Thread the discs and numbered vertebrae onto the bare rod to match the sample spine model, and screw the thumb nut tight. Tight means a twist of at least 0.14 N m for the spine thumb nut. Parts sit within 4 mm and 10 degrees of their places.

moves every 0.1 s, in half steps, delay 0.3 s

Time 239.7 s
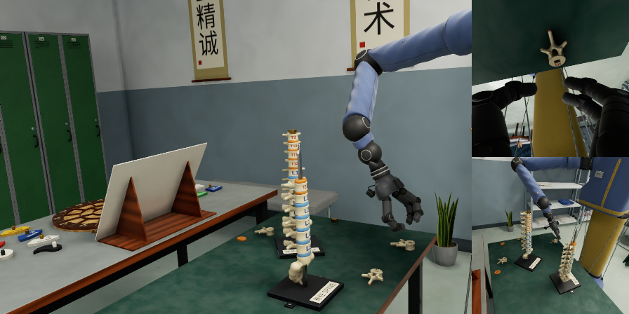C510 R634630583538588471576488564044t500466658i515533661m485532660e639498692

R502510499
R499502498501498502500
hold
hold
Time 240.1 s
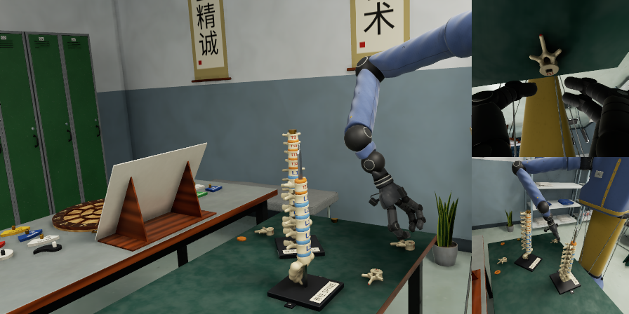C510 R636636585540588474572488568044t500466658i515533661m485532660e638502691

hold
R501516498
R501532496
R501538498
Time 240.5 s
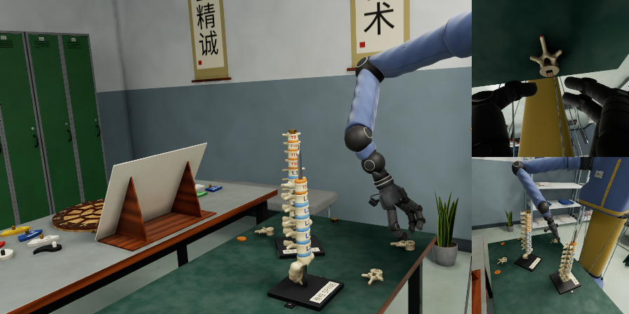C510 R636636585539588474572488569044t500466658i515533661m485532660e638502691

R499532498
R501524498
R501516498e513520500
R499508498e520522502
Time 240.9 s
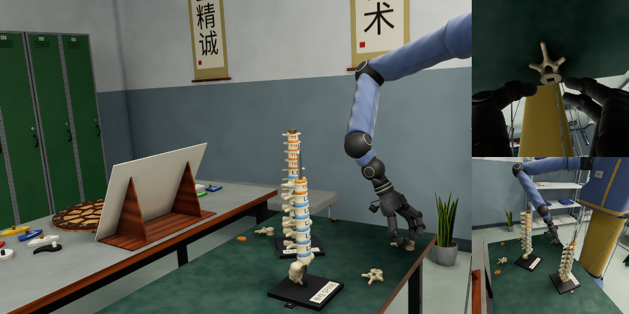C510 R636643585539588474572488569044t500466658i515533661m485532660e638507689

R501504498e522522504
Re515514502
hold
hold
